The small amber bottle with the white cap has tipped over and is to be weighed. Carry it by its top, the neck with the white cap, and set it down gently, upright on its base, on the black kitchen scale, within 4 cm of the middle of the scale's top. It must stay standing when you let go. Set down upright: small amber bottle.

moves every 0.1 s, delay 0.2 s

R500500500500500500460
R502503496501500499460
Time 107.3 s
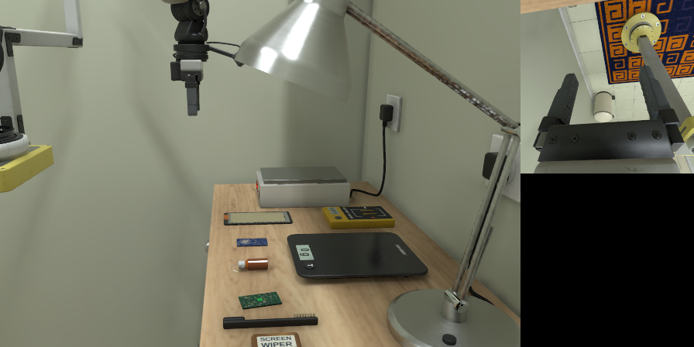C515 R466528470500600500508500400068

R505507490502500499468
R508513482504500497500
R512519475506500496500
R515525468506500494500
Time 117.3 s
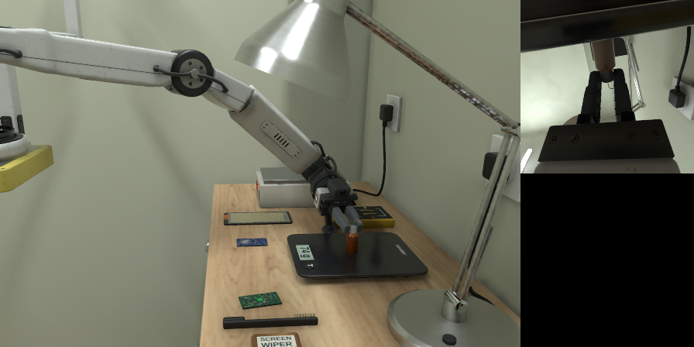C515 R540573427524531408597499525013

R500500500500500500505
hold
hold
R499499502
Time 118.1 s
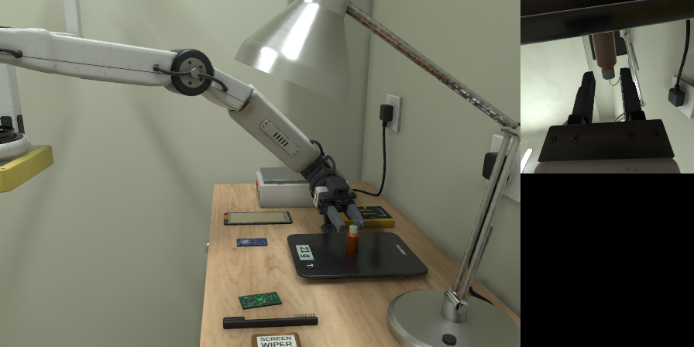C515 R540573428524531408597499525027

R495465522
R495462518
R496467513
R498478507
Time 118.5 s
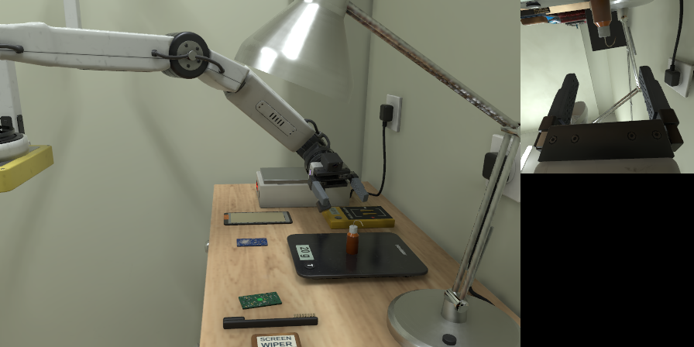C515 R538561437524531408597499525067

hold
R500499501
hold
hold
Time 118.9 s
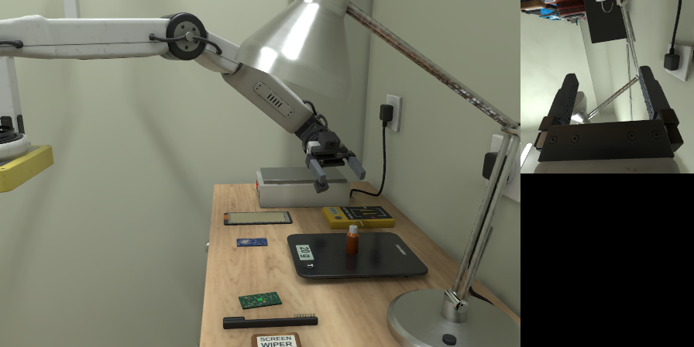C515 R537553440524531408597499525067

hold
hold
hold
hold
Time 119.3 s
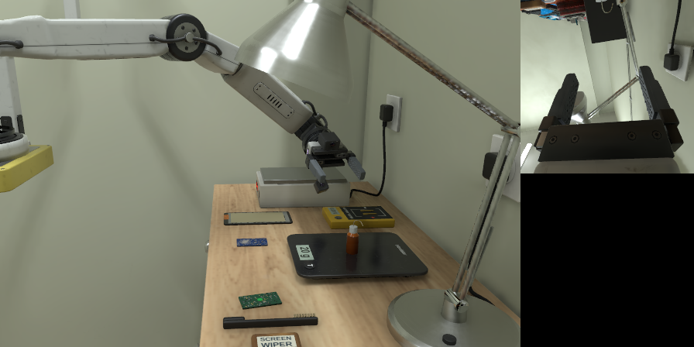C515 R537553440524531408597499525067

hold
hold
hold
hold
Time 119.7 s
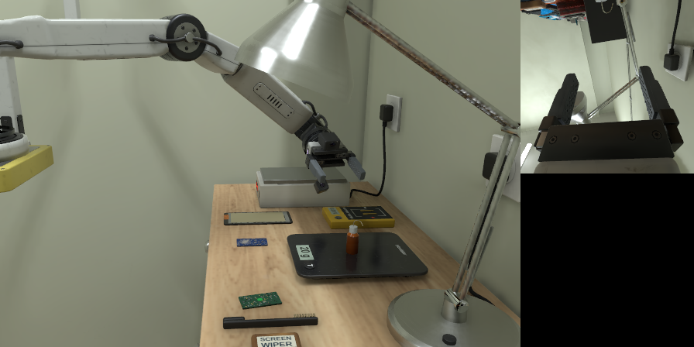C515 R537553440524531408597499525067

hold
hold
hold
hold
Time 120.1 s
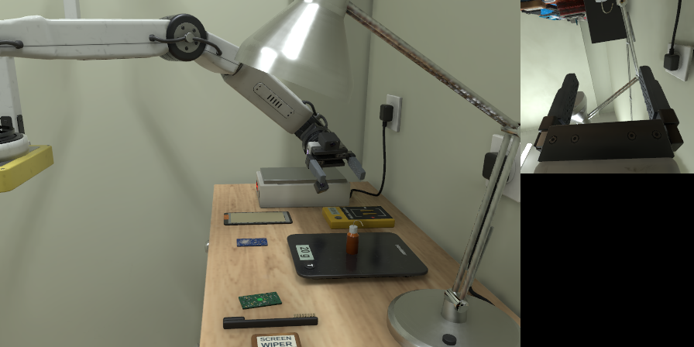C515 R537553440524531408597499525067

hold
hold
hold
hold
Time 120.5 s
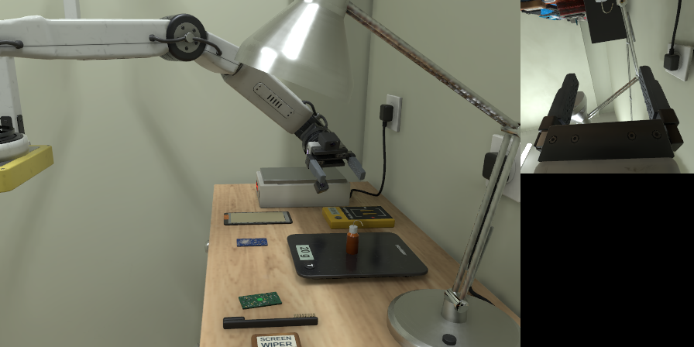C515 R537553440524531408597499525067

done
